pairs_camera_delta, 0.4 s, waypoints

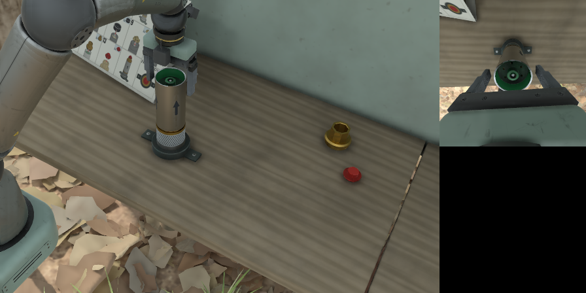R -115 -150 1205, -5 70 71, 89 35 -28, 98. Base. Camera 967, 6 -70 -71

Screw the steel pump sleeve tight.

position x=+0 y=+0 z=+0 grip=-39 | base forward=+0 left=+0 turn_left=+0.0
